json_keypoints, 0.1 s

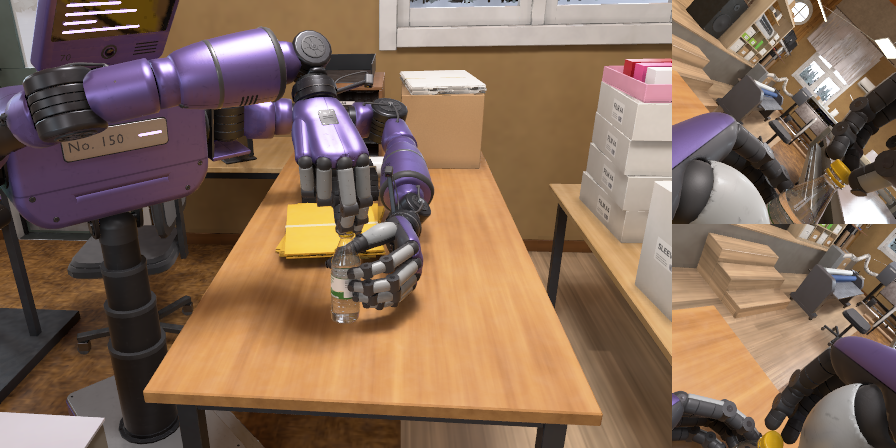R 764 224 1173, 0 1 -100, 92 -38 0, 21, tips 24 56 217, 42 105 220, 11 103 219, -18 75 98, -39 73 89. L 764 228 1058, -8 -99 -10, -100 8 1, 51, tips 27 -42 217, 37 -118 220, 7 -119 219, -22 -119 212, -48 -118 191. Camera 1604 -467 1616, -72 57 -39, 63 78 -2
{"right": {"points": [764.5, 223.4, 1293.3, 745.2, 232.2, 1173.4, 783.5, 216.4, 1173.3], "thumb": [24.3, 56.4, 217.5], "index": [42.2, 105.4, 219.6], "middle": [11.3, 102.7, 218.7], "ring": [-17.8, 74.9, 97.8], "little": [-39.1, 73.2, 89.0]}, "left": {"points": [774.1, 347.5, 1069.9, 729.0, 231.3, 1058.6, 799.3, 225.5, 1058.2], "thumb": [27.3, -41.7, 217.0], "index": [36.6, -118.3, 219.6], "middle": [7.0, -118.7, 219.4], "ring": [-21.6, -118.8, 212.2], "little": [-48.3, -117.6, 191.2]}}

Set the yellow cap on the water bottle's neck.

{"right": {"points": [765.0, 224.2, 1289.4, 742.8, 231.7, 1169.4, 787.4, 216.4, 1169.4], "thumb": [24.3, 53.4, 217.5], "index": [42.2, 109.4, 219.6], "middle": [11.4, 106.7, 218.7], "ring": [-17.4, 75.0, 97.7], "little": [-38.8, 73.2, 89.9]}, "left": {"points": [774.0, 347.6, 1070.1, 736.4, 230.8, 1058.3, 792.3, 226.3, 1058.0], "thumb": [27.7, -60.2, 213.2], "index": [36.2, -106.8, 217.2], "middle": [7.1, -113.7, 217.9], "ring": [-21.2, -117.0, 211.6], "little": [-48.3, -117.4, 191.1]}}
